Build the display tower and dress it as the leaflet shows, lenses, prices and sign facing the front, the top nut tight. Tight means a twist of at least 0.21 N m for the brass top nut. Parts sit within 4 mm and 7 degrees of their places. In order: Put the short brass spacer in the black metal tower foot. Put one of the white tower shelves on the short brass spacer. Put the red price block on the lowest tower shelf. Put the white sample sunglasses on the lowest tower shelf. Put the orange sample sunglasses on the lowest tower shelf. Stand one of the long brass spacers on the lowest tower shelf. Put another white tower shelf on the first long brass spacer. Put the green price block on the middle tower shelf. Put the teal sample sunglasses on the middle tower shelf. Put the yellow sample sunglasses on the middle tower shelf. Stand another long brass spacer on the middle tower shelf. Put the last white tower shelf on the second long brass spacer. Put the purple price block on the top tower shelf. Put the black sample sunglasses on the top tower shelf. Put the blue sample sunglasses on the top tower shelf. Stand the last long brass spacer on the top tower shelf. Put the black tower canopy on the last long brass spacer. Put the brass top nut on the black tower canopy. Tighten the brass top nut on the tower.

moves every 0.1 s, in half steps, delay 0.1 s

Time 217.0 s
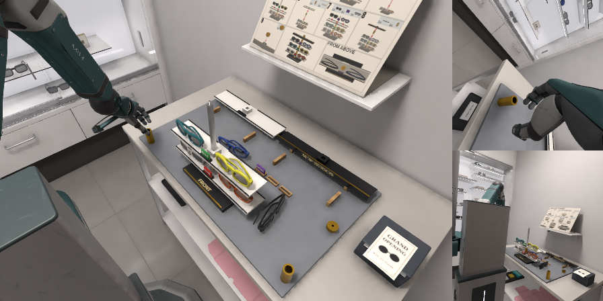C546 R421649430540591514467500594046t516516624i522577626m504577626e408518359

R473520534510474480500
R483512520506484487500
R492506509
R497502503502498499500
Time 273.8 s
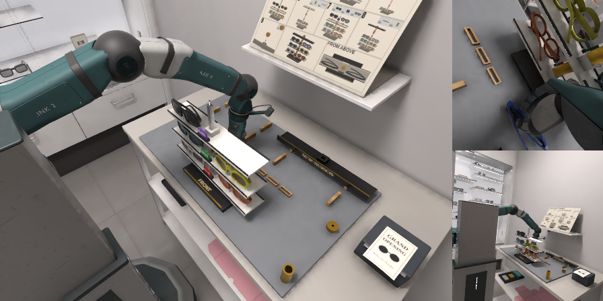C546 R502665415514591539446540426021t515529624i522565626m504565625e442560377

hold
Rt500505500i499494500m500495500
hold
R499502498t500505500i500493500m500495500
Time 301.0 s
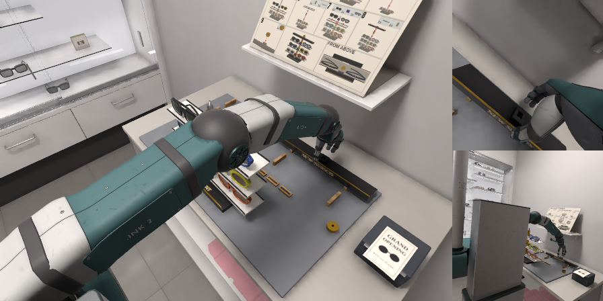C546 R572659401497600500577502563058t515510625i521583626m504583625e492572326

R500526500
R500514500
hold
hold
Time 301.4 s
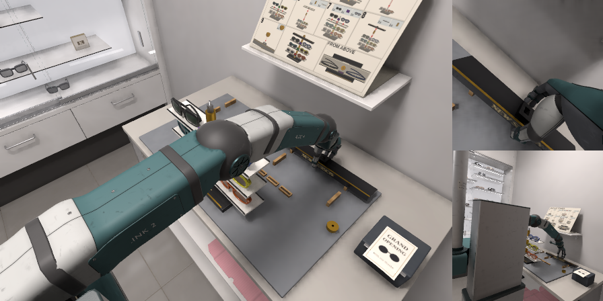C546 R572665400497600500577502563058t515510625i521583626m504583625e492576326

Rt500507500i500496500m501495501
hold
Ri500496500m500495500
Rt500504500i500494500m500494500
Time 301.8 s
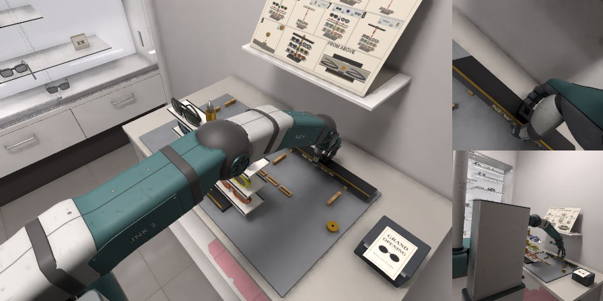C546 R572665400497600501577502563049t516515625i521579626m504579626e492576326

Rt500504500i500494500m500494500
Rt500499500i500493500m500495500
Rt500501499i500498499m500499499
Rt500511498i500493498m500497498
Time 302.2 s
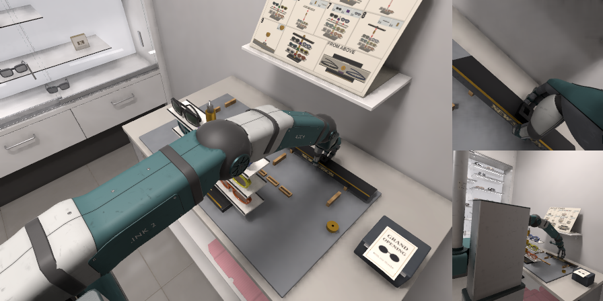C546 R572665400497600501577502563044t515515625i521574626m504574626e492576326

Rt501523495i499488497m500495498
Rt502528493i499483496m500492498
Rt502527494
Rm500491498
hold
Ri500483496
hold
R500496500
R500480500
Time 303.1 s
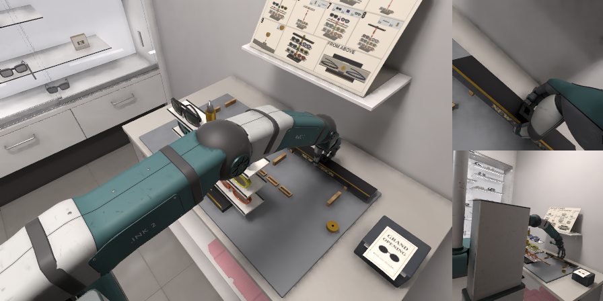C546 R572665400497600500577502563040t515518624i521573625m504574625e492576326

R497458499
R491436490
R481422481
R469414468500500500500
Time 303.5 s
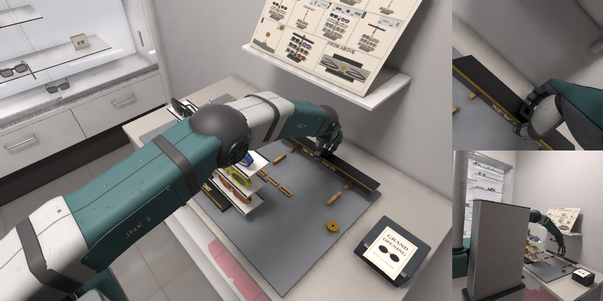C546 R570655399497600501577502563040t515518624i522573625m504574625e491568325

R457412459
R449412451500500500500
R445416446
R442418445
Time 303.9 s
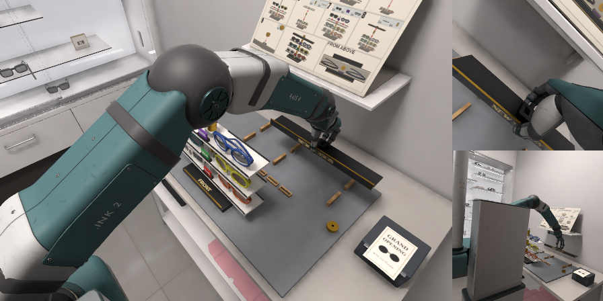C546 R561637390498600501578500563040t515518624i522573625m504574625e485543320

R442420445501502502500
R442422443
R442422443
R442422443
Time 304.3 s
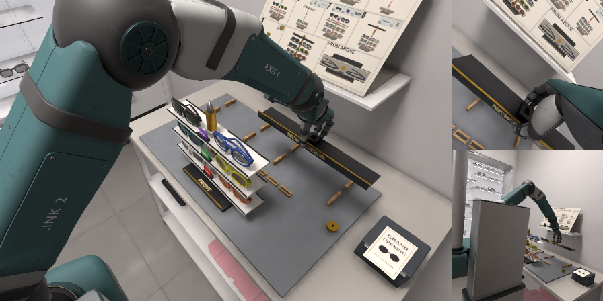C546 R548620379499600502578500562040t515518624i522573625m504574625e474523309

R442422443
R442422443
R440424444
R436426445
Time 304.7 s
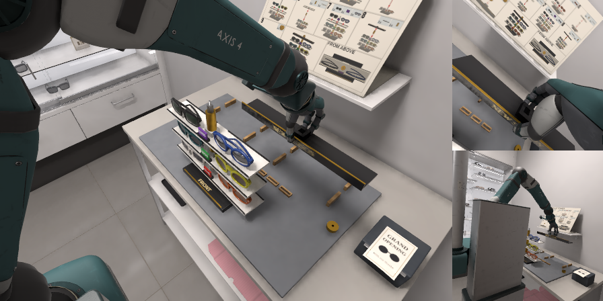C546 R535604367499600502578500562040t515518624i522573625m504574625e459508297

R434426446501500502500
R431432449
R429442456498498501500
R440460469498496501500
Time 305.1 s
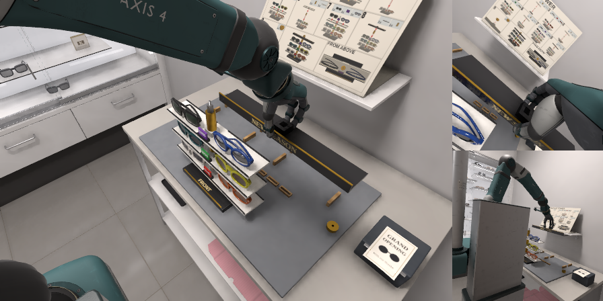C546 R521589356499600503578499562040t515518624i522573625m504574625e442500283

R457478482498496501500
R477490493
hold
hold
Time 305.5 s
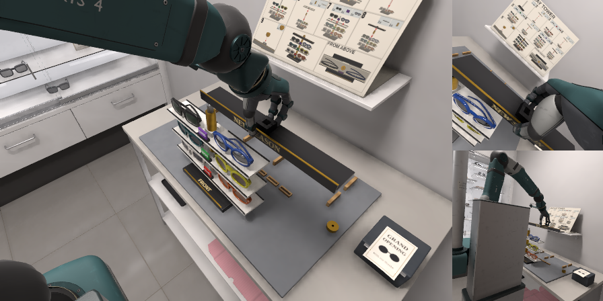C546 R513585352499600502577500564040t515518624i522573625m504574625e433498275

hold
B503500500
R500498500500500500500t503526494 B514500500
B528500500
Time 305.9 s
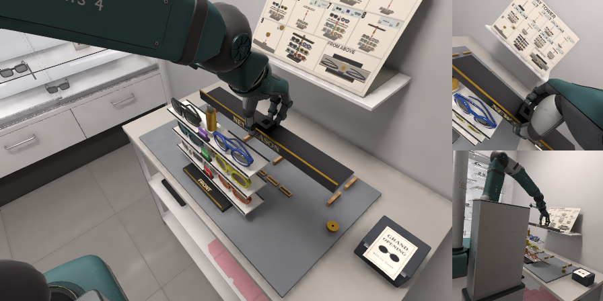C546 R512585352498600502577500564040t515518624i522573625m504574625e433498275

B542500500
R496500506 B552500499
B558500499
B559500500
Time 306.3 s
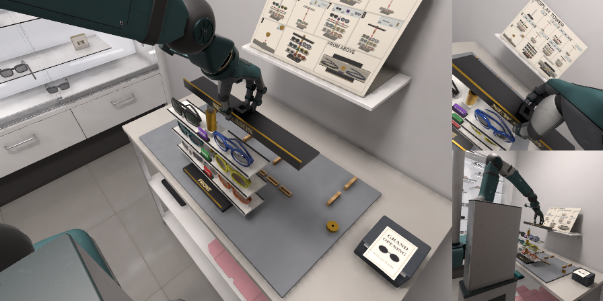C546 R499585367498600502577500564040t516518624i522573625m504574625e422498288

B557500500
B551500500
B540500499
B526500500
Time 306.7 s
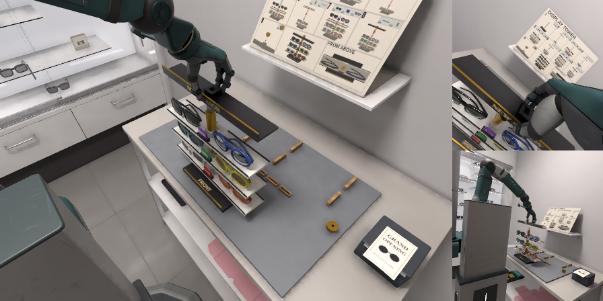C546 R484585385498600502577500564040t516518624i522573625m504574625e406498306

B512500500
hold
hold
hold
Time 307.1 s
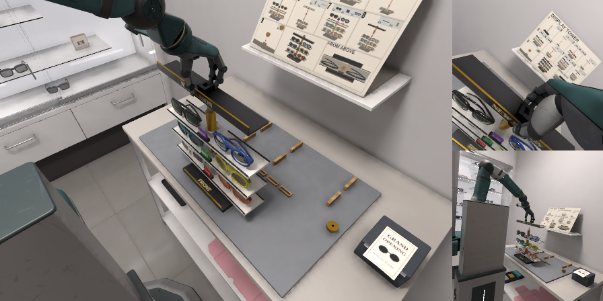C546 R481585388498600502577500564040t516518624i522573625m504574625e401498311

hold
hold
hold
hold
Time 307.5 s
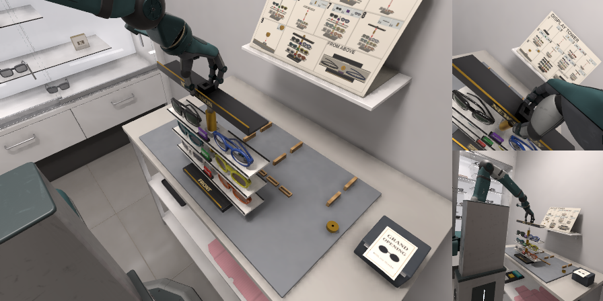C546 R481585388498600502577500564040t516518624i522573625m504574625e401498311

hold
R505508496498500501500
R510516493
R508524493498500501500
R503528497
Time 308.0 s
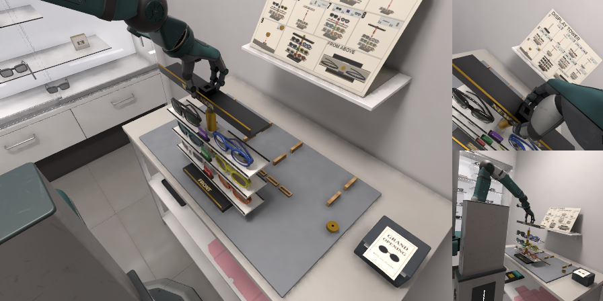C546 R482587387498600501577501564040t516518624i522573625m504574625e402498312

R500528500
R500526500
R500524500
R499522498
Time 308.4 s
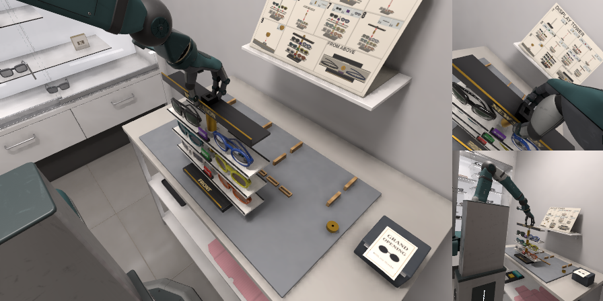C546 R482593387498600501577501564040t516518624i522573625m504574625e405499314

R499518498
R500516500
R500512500
R500508500
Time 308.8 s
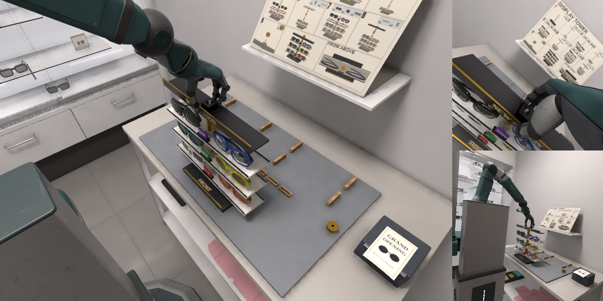C546 R482597387498600501577501564040t516518624i522573625m504574625e407499315

hold
hold
R500502500t501520495i499487497m501493498
Rt500507499i500495499m500498499
Rt500499500i500501500m500501500
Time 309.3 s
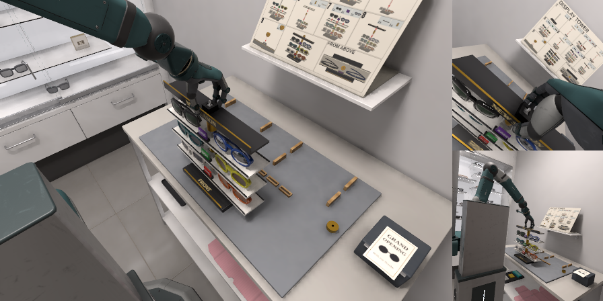C546 R482598387498600501577501564040t516518624i522573625m504574625e407499316

Rt500497500i500503500m500503500
Rt500495500i500505500m500505500
Rt500493500i500508500m500508500
Rt499495500i500508500m500509500
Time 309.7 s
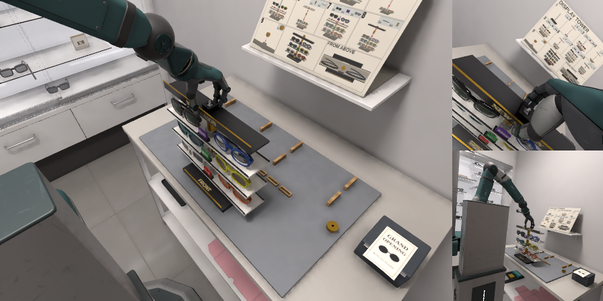C546 R482598387498600501577501564048t516514624i522577625m504578625e407499316

R500500500t499498500i499507500m500507500
R500498500i500501500m500505500
R500488500t500501500m500503501
R500474500t500506500i500495500m500496500
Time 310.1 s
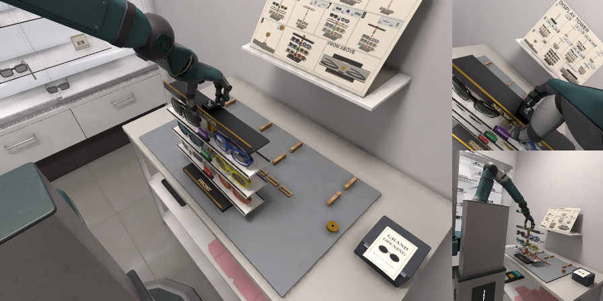C546 R482598387498600501577501564059t515511624i521584625m504586625e407499316

R499464496i500495500
R500460494i500495500m500495500
R502464493t500504500i500495500m500495500
R501474491500502500500i500495500m500495500
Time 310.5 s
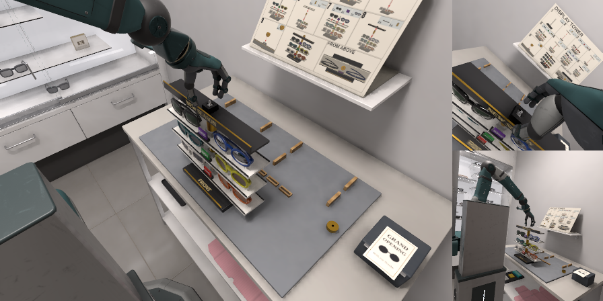C546 R482590386498600501577501564049t515516624i521579625m504581625e404499313

Rt500503500i500495500m500495500
Rt500503500i500495500m500495500
R500500500t500504500i500495500m500495500
Rt500504500i500495500m500495500
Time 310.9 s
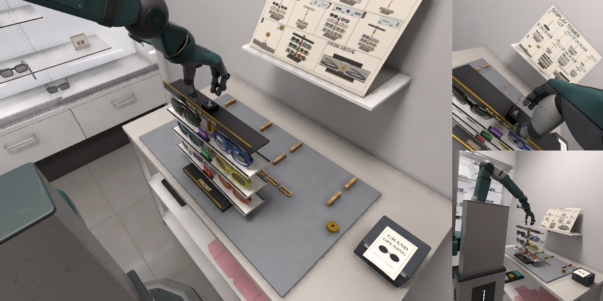C546 R482588385498600501577501563039t515519624i521572625m504575625e402498312

Rt500504500i500495500m500495500
Rt500504500i500495500m500495500
Rt500504500i500495500m500495500 B494500500
Rt500504500i500495500m500495500 B482500500
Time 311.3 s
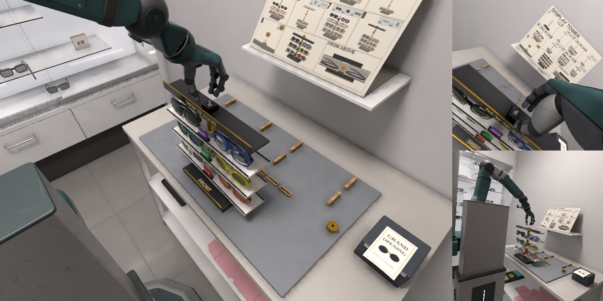C546 R482588385498600501577501563028t515524624i521566625m504569625e402498311

Rt500504500i500495500m500495500 B467500499
Rt500505500i500495500m500495500 B454500499
Rt500505500i500495500m500495500 B446500499
Rt499505500i500495500m500495500 B442500499
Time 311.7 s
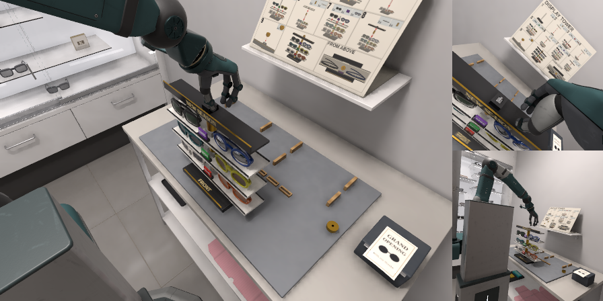C546 R493588373498600501578501563017t516529624i521560625m504563625e411498302

Rt499505500i500495500m500495500 B443500499
Rt500505500i500495500m500495500 B449500499
Rt500505500i500494500m500495500 B460500499
Rt500505500m500495500 B473500500
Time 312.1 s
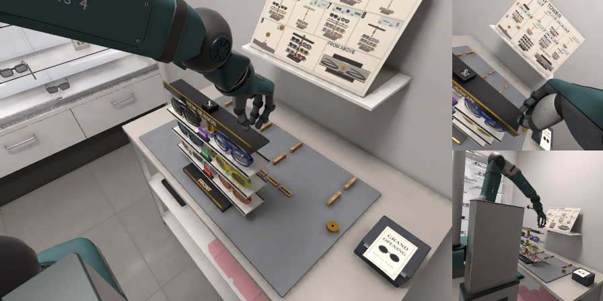C546 R509588355498600501578501563005t515535625i521554626m504557625e426498284

Rt500505500m500495500 B488500500
Rt500505500m500496500
Rt500502499i500498499m500499499
Rt501510496i499493497m500497498
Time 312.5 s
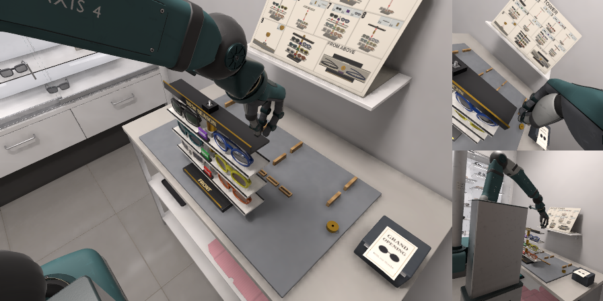C546 R511588352498600501578501563000t515540625i521551626m504551625e431498279

Rt502519492i498487494m500494497
Rt501514496i499491497m500496499
Rt501504499i500497499m500500501
Rt501501499i501498499
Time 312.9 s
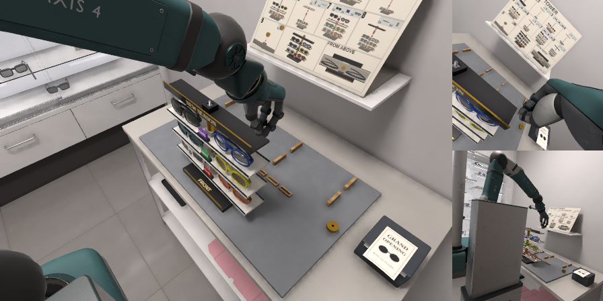C546 R511588352498600501578501563000t514543624i521551626m504549624e431498279

Rt501501499
hold
R497500499t501503499
R483502493500498500500
R465508484500496500500
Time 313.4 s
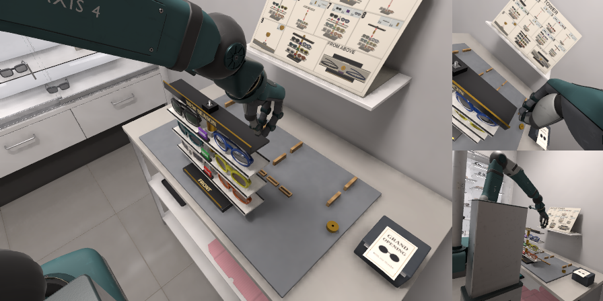C546 R511588352498600501578501563000t514541624i521551625m504550625e431498279

R440516475497492499500
R421530469496488501500
R413554471494486502500
R419576482494484502500
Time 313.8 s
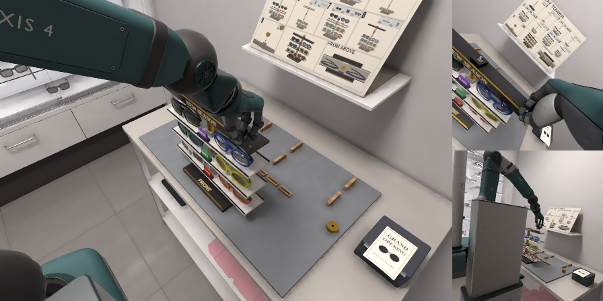C546 R500592347499600499574501567000t515541624i521551625m504550625e424498272

R436596497491484505500
R451610510490484507500
R464618518490484507500
R473620521491486505500
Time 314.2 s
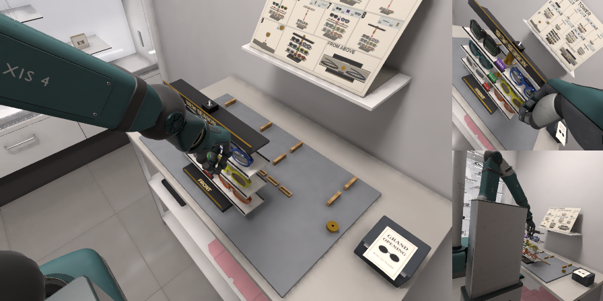C546 R485612345496600493565508575000t515541624i521551625m504550625e427498276

R478620522495490504500
R483620520498492501500
R488622514503494497500
R495622512512496492500
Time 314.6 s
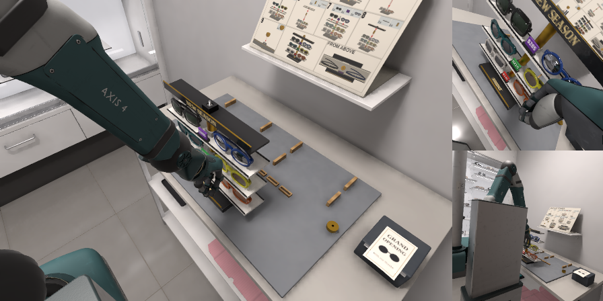C546 R481638349494599487558514580000t515541624i521551625m504550625e444504298

R509616503525502481500
R523606493539510471500
R531576478550514465500
R534544470554518459500
